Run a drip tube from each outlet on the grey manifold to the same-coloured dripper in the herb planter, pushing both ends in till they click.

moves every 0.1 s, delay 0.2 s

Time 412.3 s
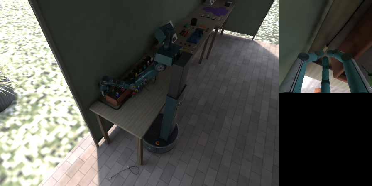C547 R400814546500600500585500447009t500487652i511506652m489506653e479774539

R501502501t500494500i504503500m495503500
R503506502t500488500i510506500m489506499
R504510502t500484500i513508500m486508499
R502513501t500489500
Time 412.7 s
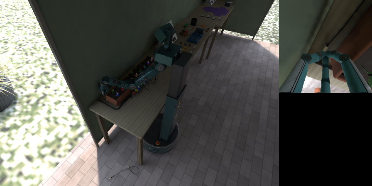C547 R400815546500600500585500447002t500491653i508505653m492504653e479774539

R501515501
R500514500
R500513500
R500511500
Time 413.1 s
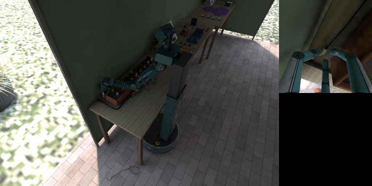C547 R401820546500600500585500447032t500475653i521512653m479512652e481776540

R500509500
R500506500
R500503500
hold
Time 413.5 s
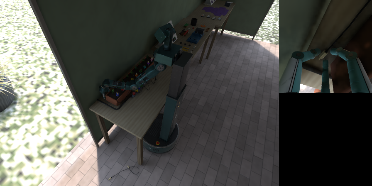C547 R401824546500600500585500447033t500475653i522512653m478512652e481777540

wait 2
R500501500
R500502500
R500503500
R500504500
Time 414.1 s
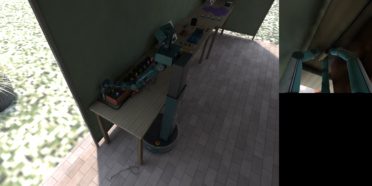C547 R401825546500600500585500447033t500475653i522512653m478512652e481777540

R500505500
R500500500
hold
hold
